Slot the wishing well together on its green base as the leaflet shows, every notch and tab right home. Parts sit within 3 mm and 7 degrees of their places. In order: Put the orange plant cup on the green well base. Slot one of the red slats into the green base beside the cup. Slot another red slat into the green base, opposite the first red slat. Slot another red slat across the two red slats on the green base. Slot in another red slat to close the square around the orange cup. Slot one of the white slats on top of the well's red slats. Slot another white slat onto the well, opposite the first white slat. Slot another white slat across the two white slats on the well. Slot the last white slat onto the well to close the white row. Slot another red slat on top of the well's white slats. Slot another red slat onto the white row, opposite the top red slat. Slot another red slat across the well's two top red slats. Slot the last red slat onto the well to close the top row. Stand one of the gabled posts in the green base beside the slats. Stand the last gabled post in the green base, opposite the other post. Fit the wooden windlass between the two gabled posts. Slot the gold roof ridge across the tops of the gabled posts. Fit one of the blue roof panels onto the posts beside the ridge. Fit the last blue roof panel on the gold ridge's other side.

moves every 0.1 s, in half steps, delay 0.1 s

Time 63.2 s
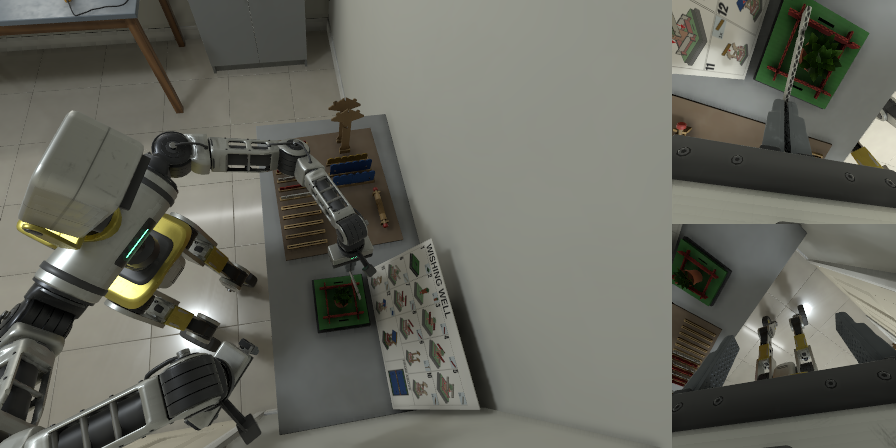C567 R460672248500600499450500414110e395634223 L520739320505599486404500470003e478699386

L521556470499518498500
L511572486499508498500
L503574496
L501566502
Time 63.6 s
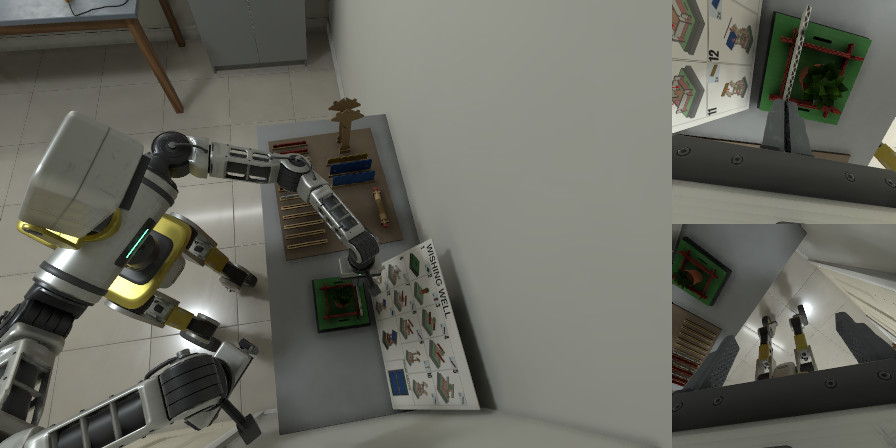C567 R460672248500600500450500414110e395634223 L525749313502599485401500486003e478701376

L500554500e494514501
L500530500e498506501
hold
hold
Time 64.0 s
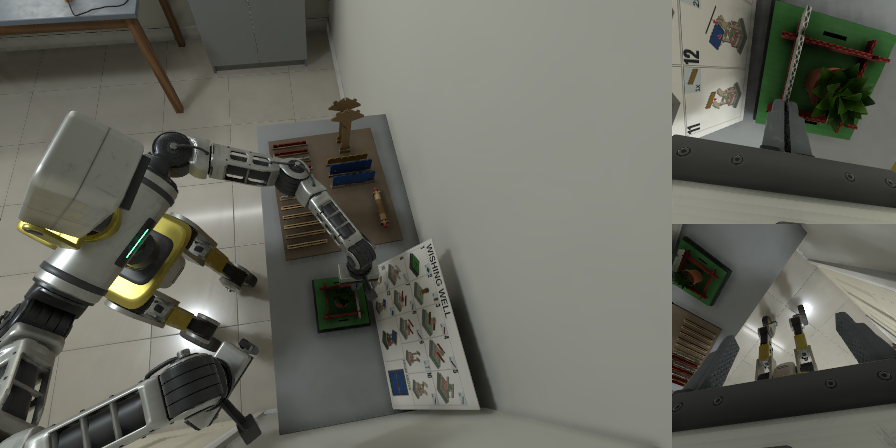C567 R460672248500600500450500414110e395634223 L525760313502599485401500486003e477705376

hold
hold
L498504501
L497508499501500502500
L497512499
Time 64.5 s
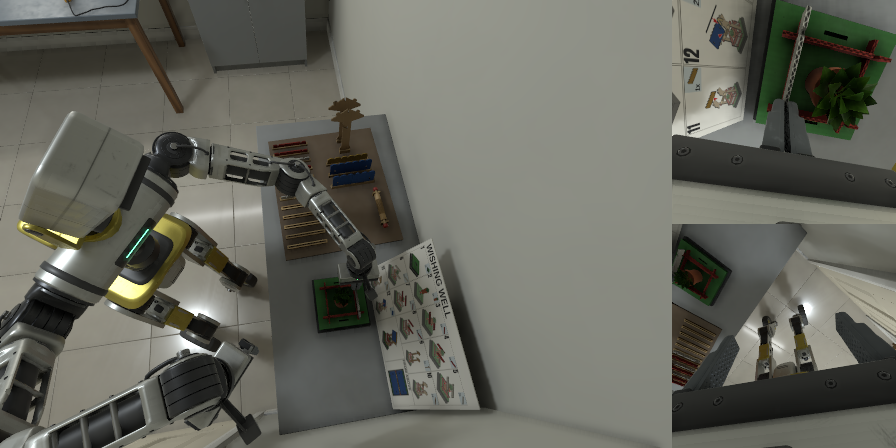C567 R460672248500600500450500414110e395634223 L525760313502599485401500486003e477705376

L500512500
L501512502
L500512500
L500512500
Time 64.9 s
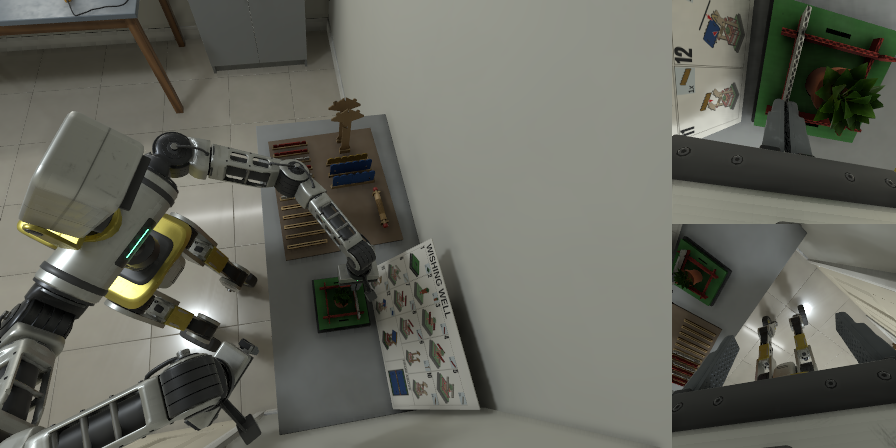C567 R460672248500600500450500414110e395634223 L525763313502599485401499486003e477706375

L500508500
L500504500
L500504500500500500500
hold
